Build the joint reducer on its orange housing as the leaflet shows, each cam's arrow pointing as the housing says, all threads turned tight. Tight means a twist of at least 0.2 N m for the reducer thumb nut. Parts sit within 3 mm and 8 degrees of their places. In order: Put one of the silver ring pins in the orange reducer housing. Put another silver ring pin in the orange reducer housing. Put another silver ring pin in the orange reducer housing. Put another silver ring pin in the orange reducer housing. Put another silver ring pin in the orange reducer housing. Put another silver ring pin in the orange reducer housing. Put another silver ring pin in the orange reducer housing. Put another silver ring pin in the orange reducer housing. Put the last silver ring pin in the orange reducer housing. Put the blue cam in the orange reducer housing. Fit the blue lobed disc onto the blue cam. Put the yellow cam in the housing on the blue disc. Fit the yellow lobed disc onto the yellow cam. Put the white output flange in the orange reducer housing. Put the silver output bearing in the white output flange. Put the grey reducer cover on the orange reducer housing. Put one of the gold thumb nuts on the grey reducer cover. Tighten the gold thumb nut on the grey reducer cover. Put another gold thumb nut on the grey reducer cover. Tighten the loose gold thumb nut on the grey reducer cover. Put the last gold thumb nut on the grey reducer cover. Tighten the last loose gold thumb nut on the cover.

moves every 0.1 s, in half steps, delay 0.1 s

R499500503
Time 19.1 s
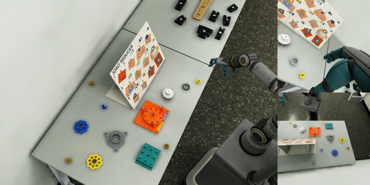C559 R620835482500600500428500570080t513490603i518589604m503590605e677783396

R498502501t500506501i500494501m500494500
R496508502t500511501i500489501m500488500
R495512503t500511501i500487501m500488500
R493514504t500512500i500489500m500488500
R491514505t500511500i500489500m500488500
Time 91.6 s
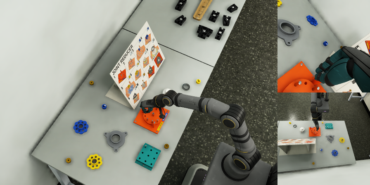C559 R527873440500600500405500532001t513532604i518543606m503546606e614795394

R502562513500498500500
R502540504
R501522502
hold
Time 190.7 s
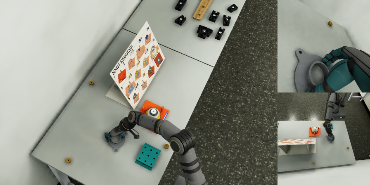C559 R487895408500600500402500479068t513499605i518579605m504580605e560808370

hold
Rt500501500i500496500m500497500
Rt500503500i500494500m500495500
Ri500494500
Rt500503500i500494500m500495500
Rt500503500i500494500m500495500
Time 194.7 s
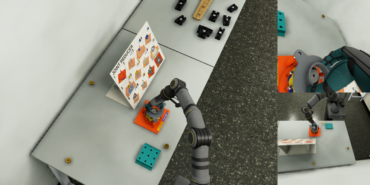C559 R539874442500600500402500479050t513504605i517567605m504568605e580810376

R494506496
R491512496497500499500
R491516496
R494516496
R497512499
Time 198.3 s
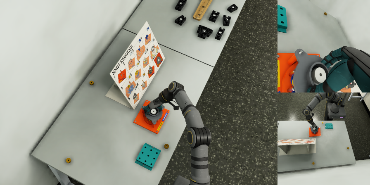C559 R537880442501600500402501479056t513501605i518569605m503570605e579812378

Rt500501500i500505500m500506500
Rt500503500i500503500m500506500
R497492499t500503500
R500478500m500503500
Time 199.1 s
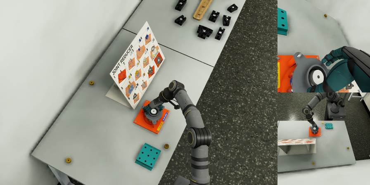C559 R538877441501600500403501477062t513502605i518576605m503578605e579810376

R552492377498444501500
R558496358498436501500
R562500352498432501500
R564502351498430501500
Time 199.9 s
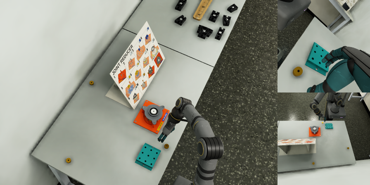C559 R554877403499600501433500426062t513502605i518577605m503577605e585793358

R506550486
R502530495
hold
hold
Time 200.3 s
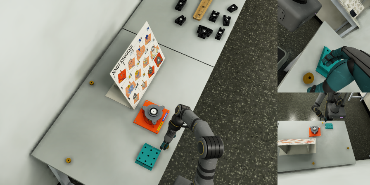C559 R556886398500600500439500421062t513502605i518577605m503577605e585794359

hold
hold
R498504501t500505500i500494500m500494500
R498510501500498500500t500510500i500489500m500489500
R499514503t500511500i500489500m500489500
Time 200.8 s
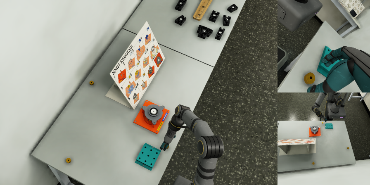C559 R556886398500600500439500421060t513503605i518575605m503576605e585794360

R501516502t500503500i500498500m500499500
R501516502500498500500i500499500m500499500
R500516500t500503500i500498500m500498500
R500516500502498499500t500503500i500496500m500498500
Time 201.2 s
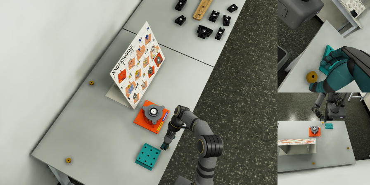C559 R556889398500600500440499420045t513510605i518567605m503568605e585795361

R500518500500498500500t500501500i500498500m500499500
R500518500500498500500t500502500i500499500m500499500
R498518501t500506499i500496500m500498500
R498516501t500502500i500499500m500499500
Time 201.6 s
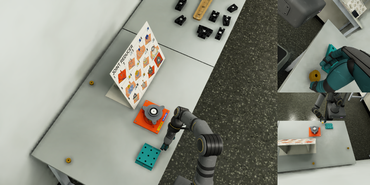C559 R556892398500600500441500420039t513513605i518564605m503566605e585796363

R498514501i500501500
R498514501t500498500
R500512500
R500512500
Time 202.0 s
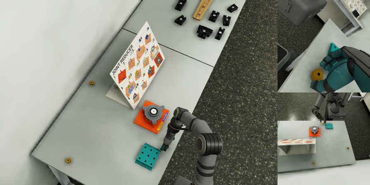C559 R556894398500600500441500419037t513515605i518564605m504565605e585797364

R500512500
hold
hold
hold
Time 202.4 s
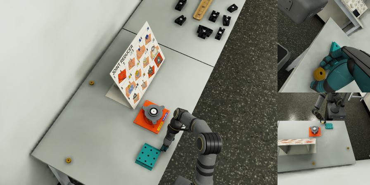C559 R556896398500600500441500419038t513514604i518564605m504565605e585798365

hold
Rt500503500i500497500m500498500
Rt500505500i500495500m500496500
Rt500505500i500495500m500496500
Rt500505500i500495500m500496500
Rt500504500i500495500m500496500
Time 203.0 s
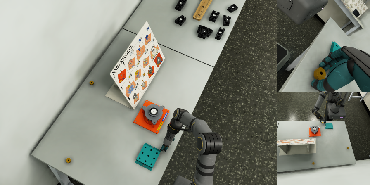C559 R556896398500600500441500419030t513518604i518560605m504562605e586798365

Rt500504500i500495500m500496500
Rt500504500i500495500m500496500
Rt500504500i500494500m500496500
Rt500499500i500499500m500496501
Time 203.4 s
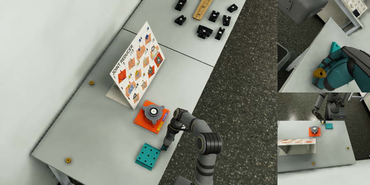C559 R556896398500600500441500419022t513522605i518555606m504557605e586798365

Rm500495500
Rt500505499i500495499m500500499
Rt501509498i500493498
Rt500507499i500495499
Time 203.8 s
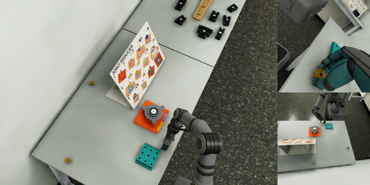C559 R556896398500600500441500419020t513521605i518554606m504554606e585798365

Rm500499500
R497498499t500506499
R497484499
R498468501t501507499
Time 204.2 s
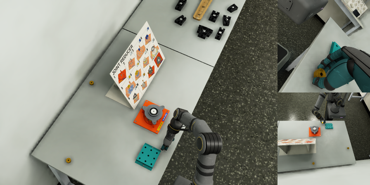C559 R556896398500600500441500419019t512522605i518553606m503555605e585798365

R500444500
R499424503i499495498
R499406512500506500500
R497398529500518500500
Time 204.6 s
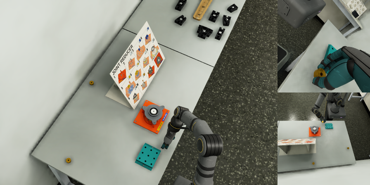C559 R556889398500600500441500419019t513523605i518553606m503555605e585795361

R493416566500542500500t501507498i500494499m500498499
R489446606500568500500t501508498
R486474637500586500500
R485490653500596500500
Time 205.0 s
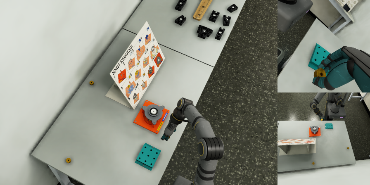C559 R555875406500600500428500431018t513523605i518553606m503555605e585793358

R485498657500600500500
R485500657501602502500
R487502648501596502500
R488502632501586502500
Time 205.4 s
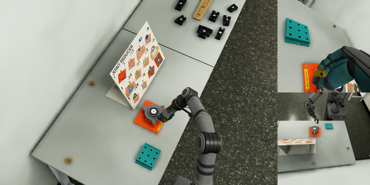C559 R553874427500600499405500470018t513523605i518553606m503555605e586800367

R490506604503566501500
R492510573503548501500
R495510543
R497506521502514499500
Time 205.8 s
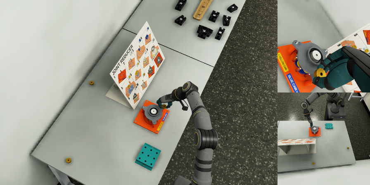C559 R552875448499600499401500516018t513523605i518553606m503555605e584806373

hold
hold
hold
hold
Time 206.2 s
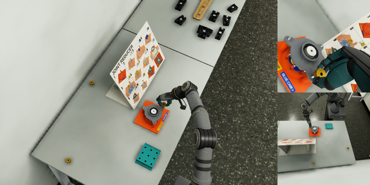C559 R552875451500600500402500522018t513523605i518553606m503555605e584807373

R497504499499500503500
R496506497
R496510497
R497510499498500501500
R499510498
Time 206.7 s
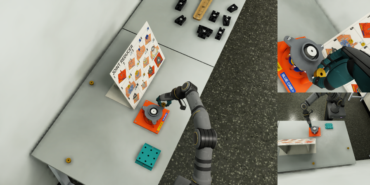C559 R551876451499600500402499522018t513523605i518553606m503555605e584807374

R500510500
R500512500
R500512500
hold
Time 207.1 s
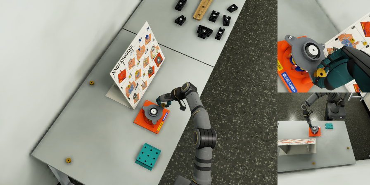C559 R551878451498600499402499522018t513523605i518553606m503555605e584808374

R497504499
hold
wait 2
R500500500
R498500501500526500500t502507498i499494498
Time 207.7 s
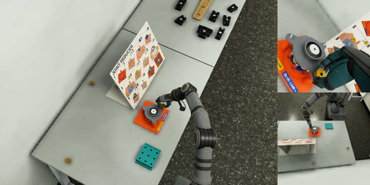C559 R551879450498600499402499522018t513523605i518553606m503555605e584808374

R499500503501572497500
R499500503502618495500
R498502501502646495500
R501500502501630497500
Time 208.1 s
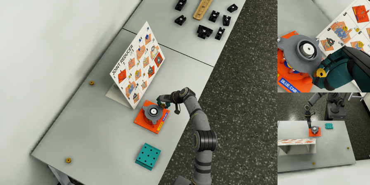C559 R551879451500600499418500557018t513522604i518552606m503554605e582802370

R503500501503586501500
R503498501
hold
hold
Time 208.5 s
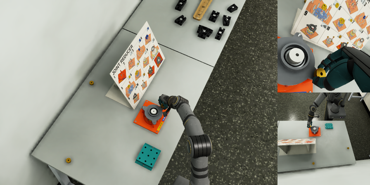C559 R551879451500600500453500588018t514523604i518553606m503555605e575795361

hold
Rt500505499i500495498
Rt500502500i500498500m500499500
R500500500500500500500t500499500i500501500m500501500
Rt500499500i500501500m500502500
Rt500498500i500502500m500502500
R500500500t500497500i500502500m500503500
Rt500494500i499507500m500505500
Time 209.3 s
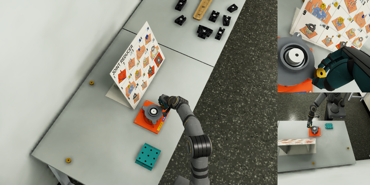C559 R551879451499600500454499589023t513521604i518556606m503557605e574795361

Rt500495500i499508499
Ri500506499m500503500
Rt499499500i500502499
R498500501m500501500
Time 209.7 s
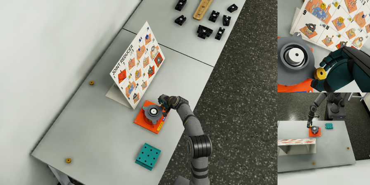C559 R551879451499600500454499589034t513516604i518563605m503562605e574795361

R496500506
R491500513
R479500513
R469502509
R464500514
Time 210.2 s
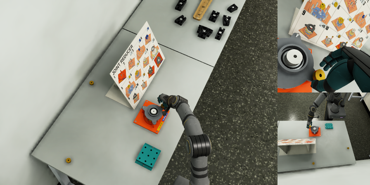C559 R550879452499600500454500589034t513516604i517563605m503563605e574796362

R464500523
R477500534t501504500
R491500540t501506499
R513500538t500507499
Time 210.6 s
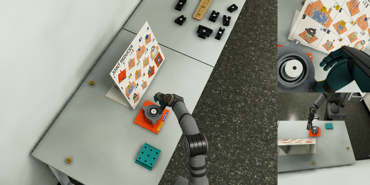C559 R545879455500600500454500589038t514511605i517563605m503563605e571798364

R527500531t498507499
R539500516t495505499
R542502499t494501500
R537502481t493497501
